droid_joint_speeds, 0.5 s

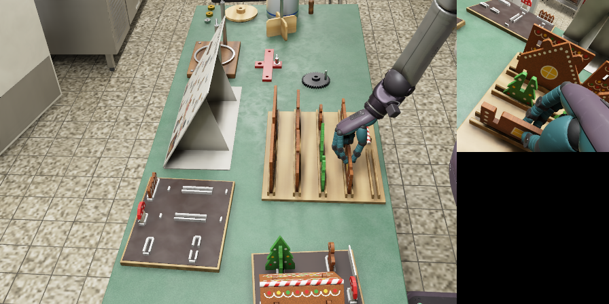R joints 67 37 18 127 82 27 -127, 368 -175 70, 0 26 -97, 100 0 0, 3, tips 15 37 124, 23 56 125, 6 56 125, -10 40 63, -21 39 57. Torso joints 752. Base. Camera 521 968 1058, 11 -76 -64, -99 -10 -6

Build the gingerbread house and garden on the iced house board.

[-0.04, -0.17, -0.04, 0.02, -0.18, 0.07, 0.26, 0.99, 0.000, -0.001, 0.002, 0.000, 0.000, 0.000, -0.001, -0.002, 0.000, 0.000, 0.000, -0.009, 0.000, 0.002, -0.007, 0.000, 0.000, 0.000, 0.000]
